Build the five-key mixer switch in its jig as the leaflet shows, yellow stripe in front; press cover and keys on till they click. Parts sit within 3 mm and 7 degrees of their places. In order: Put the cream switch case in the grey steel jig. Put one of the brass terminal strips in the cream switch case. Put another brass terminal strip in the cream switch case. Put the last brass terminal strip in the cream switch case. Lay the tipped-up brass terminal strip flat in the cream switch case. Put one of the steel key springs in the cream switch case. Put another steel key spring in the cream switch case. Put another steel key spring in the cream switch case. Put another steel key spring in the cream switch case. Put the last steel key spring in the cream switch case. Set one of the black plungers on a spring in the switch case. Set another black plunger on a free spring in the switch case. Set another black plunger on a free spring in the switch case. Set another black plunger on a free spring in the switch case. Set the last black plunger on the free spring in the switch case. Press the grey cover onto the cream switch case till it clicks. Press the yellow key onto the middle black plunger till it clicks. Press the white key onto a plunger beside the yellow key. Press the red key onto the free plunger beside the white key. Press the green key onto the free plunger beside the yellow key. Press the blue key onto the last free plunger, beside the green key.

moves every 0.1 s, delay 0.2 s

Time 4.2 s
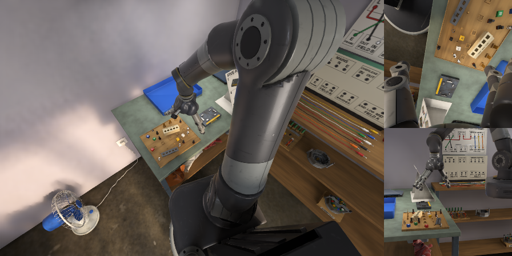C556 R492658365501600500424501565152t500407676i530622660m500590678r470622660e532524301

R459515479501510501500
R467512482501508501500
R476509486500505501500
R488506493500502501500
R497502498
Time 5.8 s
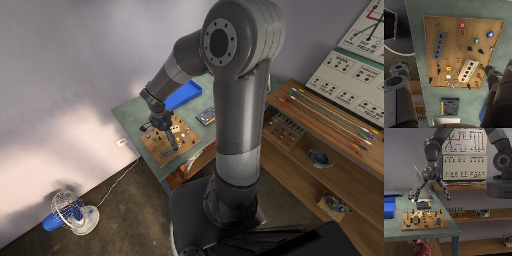C556 R468667354500600500439500579152t500407676i530622660m500590678r470622660e523527307

R502505516500504501500t500509499m500490499
R503511520500506501500t500508499m500489499
R503514522501507500500t500507500m500489500
R502515522502507500500t500507500m500488500
R503515522502508501500t500507500m500488500
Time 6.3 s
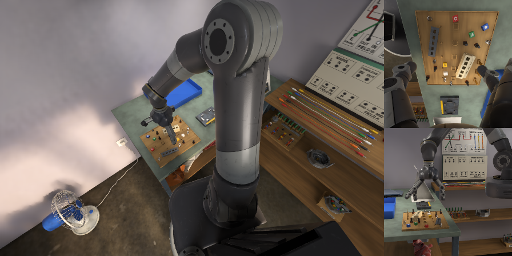C556 R469668362500600500445500583123t500424676i530621660m500570678r470621660e523531314

R503515522502508501500t500507500m500488500
R503515520501507501500t500508499m500488500
R502517518501506501500t500508500m500488499
R502518516502506500500t500509500m500488494
R502518512501504500500t500510500m500488488
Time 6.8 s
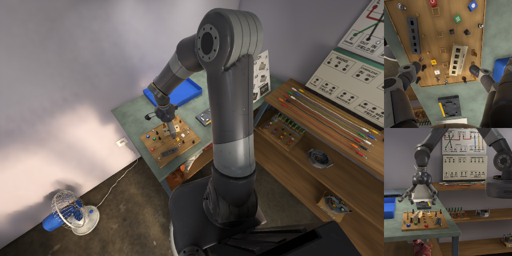C556 R470677375499600502457498590096t500434676i530621660m500553678r470621660e521537324

R501517508501502500500t500510500m500487484
R501516505t500510500m500489488
R501514502t500509499m500490494
R500512500t500511492m500497498
R500508499t500512487m500496499
